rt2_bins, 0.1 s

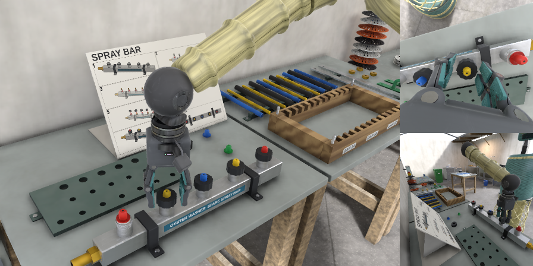R 672 101 108, -1 0 -100, 68 74 0, 54. Base. Camera 273 530 613, 52 -68 -52, -77 -63 6

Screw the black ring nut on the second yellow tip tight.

0 128 128 128 128 128 168 133 128 128 128
